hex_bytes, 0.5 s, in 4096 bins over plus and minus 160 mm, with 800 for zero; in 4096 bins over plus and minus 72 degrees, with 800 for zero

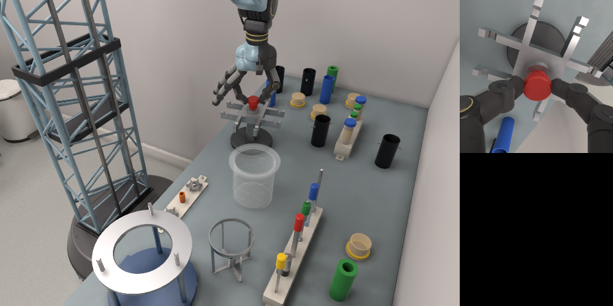R 72 572 930, 0 100 0, -100 0 1, 28, tips 0 -26 175, 30 113 166, 0 26 178, -30 113 167. Base. Camera 746, 0 65 76, 100 0 0

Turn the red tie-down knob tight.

7FD7FC8157FE803D1CE8C8008008008007678598008017FF800789847800800800
